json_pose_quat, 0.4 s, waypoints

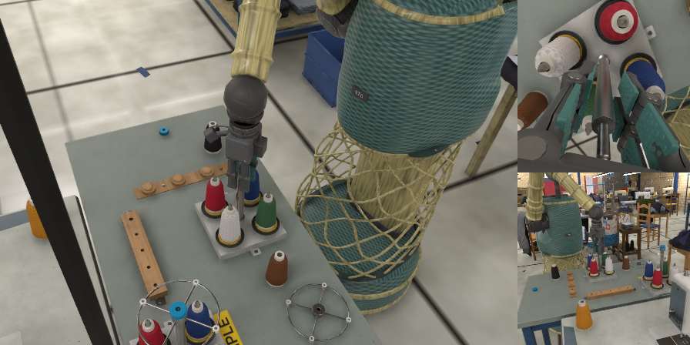R 655 56 168, 0 0 -100, -86 -52 0, 27. Base. Camera 1147 662 980, -47 -52 -71, -78 62 6
{"arm": {"position": [0.655, 0.056, 0.168], "rotation": [0.001, -0.871, 0.492, -0.002], "gripper": 0.027}, "base": [0.000, 0.000, 0.000]}

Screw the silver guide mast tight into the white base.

{"arm": {"position": [0.654, 0.055, 0.168], "rotation": [0.002, -0.996, 0.087, -0.001]}}
